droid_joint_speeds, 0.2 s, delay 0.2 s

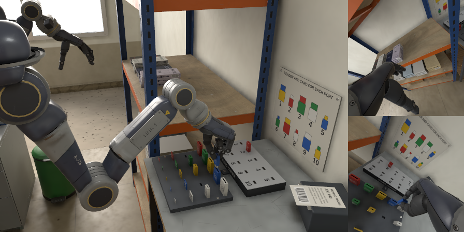R joints -4 27 8 101 -12 -90 10, 539 -241 104, 1 -1 -100, 95 -30 1, 0, tips 15 36 124, 17 55 125, 7 44 65, -10 41 57, -21 40 52. L joints -87 -60 135 129 76 -107 15, 326 355 259, 0 0 -100, -100 0 0, 96, tips 15 12 123, 21 -106 124, 4 -106 125, -13 -107 122, -28 -104 102. Torso joints 635. Base. Camera 66 -790 583, 46 77 -44, 85 -52 -2

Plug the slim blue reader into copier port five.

[0.23, 0.48, 0.05, -0.96, 0.01, 0.50, -0.09, 1.00, 0.000, 0.000, 0.000, 0.000, 0.000, 0.000, 0.000, 0.005, -0.007, 0.000, 0.000, 0.000, 0.000, 0.000, 0.000, 0.00, 0.00, 0.00, 0.00, 0.00, 0.00, 0.00, 0.00, 0.000, 0.000, 0.000, 0.000, 0.000, 0.000, 0.000, 0.000, 0.000, 0.000, 0.000, 0.000, 0.000, 0.000, 0.000, 0.000, 0.000, 0.000, 0.00]
